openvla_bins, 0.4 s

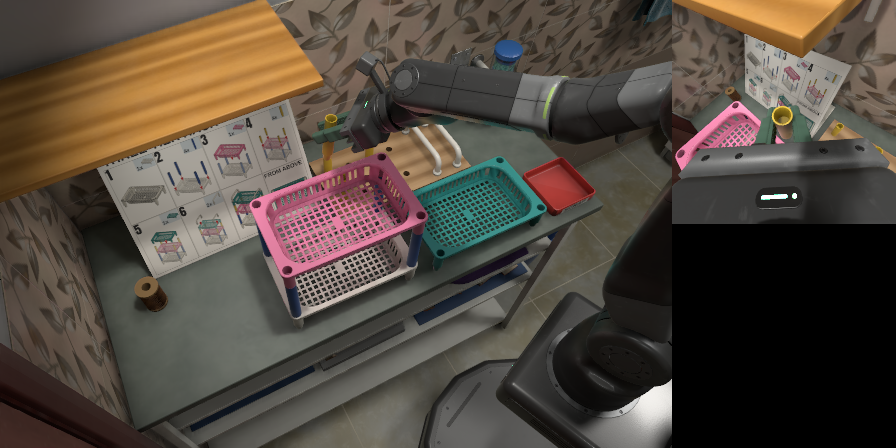R -22 -161 914, -78 13 62, 33 -75 58, 19. Camera 1000, -2 -55 -83

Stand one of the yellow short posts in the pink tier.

109 152 107 130 121 123 2
